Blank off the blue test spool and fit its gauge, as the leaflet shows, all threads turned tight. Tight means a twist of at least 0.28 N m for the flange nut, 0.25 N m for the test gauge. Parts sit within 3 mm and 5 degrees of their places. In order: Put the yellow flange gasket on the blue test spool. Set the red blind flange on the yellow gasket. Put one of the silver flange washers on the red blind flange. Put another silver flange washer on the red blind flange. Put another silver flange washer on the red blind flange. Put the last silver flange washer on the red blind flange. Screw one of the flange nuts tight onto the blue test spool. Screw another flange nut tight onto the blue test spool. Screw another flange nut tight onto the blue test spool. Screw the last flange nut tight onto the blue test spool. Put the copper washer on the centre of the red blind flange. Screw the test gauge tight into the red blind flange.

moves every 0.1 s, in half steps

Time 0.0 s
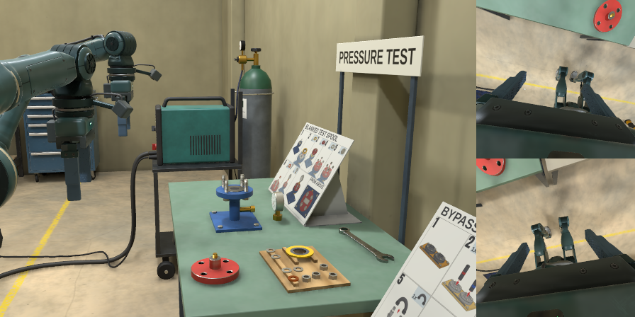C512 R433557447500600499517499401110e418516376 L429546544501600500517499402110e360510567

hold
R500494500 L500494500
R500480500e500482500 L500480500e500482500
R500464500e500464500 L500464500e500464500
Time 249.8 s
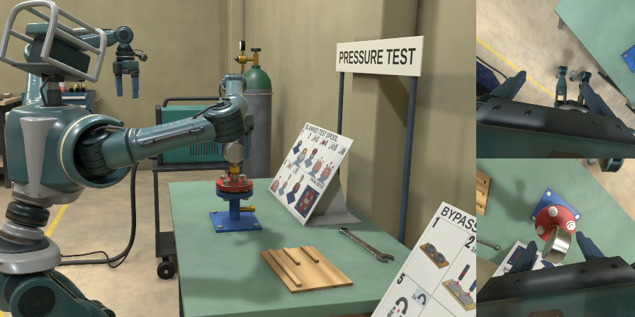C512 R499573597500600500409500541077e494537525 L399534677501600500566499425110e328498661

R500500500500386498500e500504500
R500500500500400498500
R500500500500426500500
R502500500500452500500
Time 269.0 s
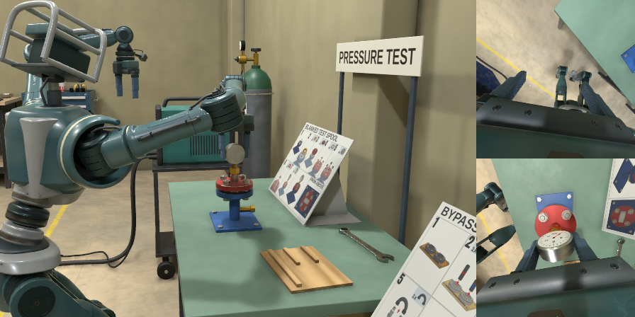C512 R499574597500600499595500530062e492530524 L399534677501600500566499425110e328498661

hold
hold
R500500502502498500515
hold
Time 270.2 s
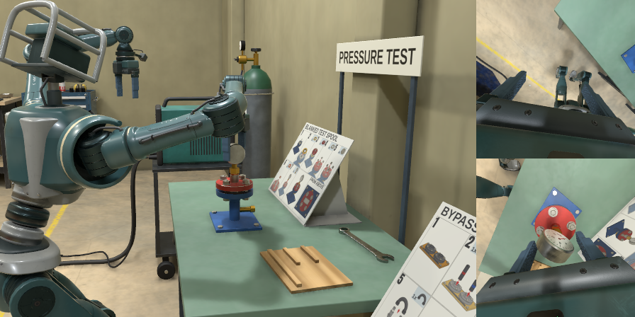C512 R499574597500600500541500591077e493534524 L399534677501600500566499425110e328498661

R500500500500386500500e502506502
R500500500498384500500
R500498500500386498500
R500500500500386498500
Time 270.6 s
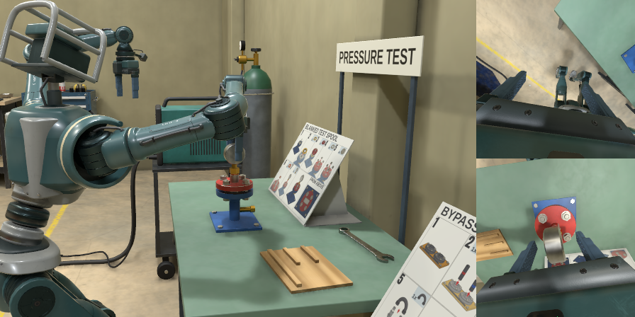C512 R499574597500600500461500592077e494535524 L399534677501600500566499425110e328498661

R502502498500386498500
R500500500500386500500
R500500500500386500500e502506502
R500500500500386498500
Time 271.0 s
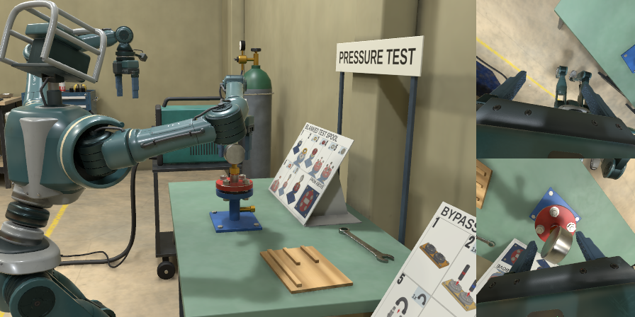C512 R499574597500600500406500533077e494538525 L399534677501600500566499425110e328498661

R500500500500400498500
R500500500500426500500
R500500500500452500500
R500500500500472500500
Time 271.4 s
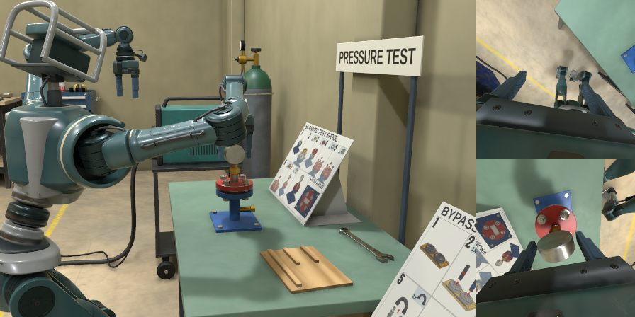C512 R499574597500600500403500476077e495539525 L399534677501600500566499425110e328498661

R500500500500486500500
hold
hold
hold
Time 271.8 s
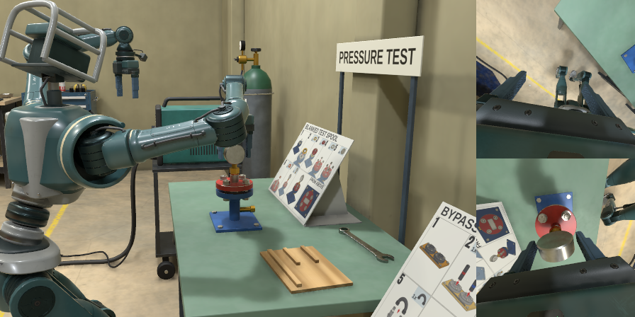C512 R499574597500600500405500470077e495539525 L399534677501600500566499425110e328498661

R500500500500500500476
hold
hold
hold
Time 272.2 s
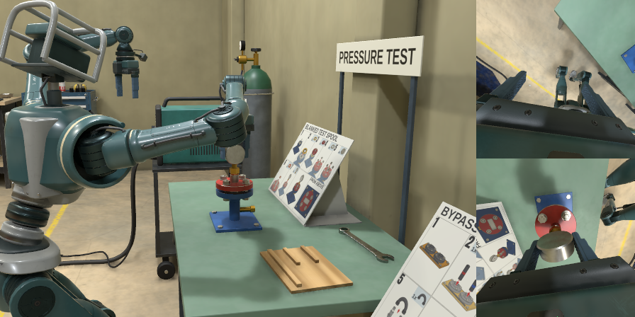C512 R499574597500600500405500470062e495539525 L399534677501600500566499425110e328498661

hold
hold
R500500500500524500500
R500500500500566500500e498490500
R500500500500596500500
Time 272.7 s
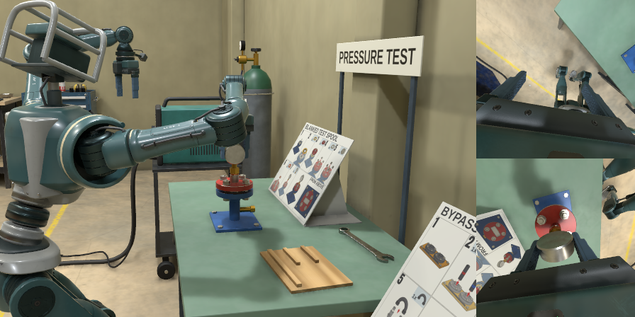C512 R499574597500600500400500491062e495539525 L399534677501600500566499425110e328498661

R500500500500606500500
R500500500500608502500
R500500500500608502500
R500500500500608502500e496486498
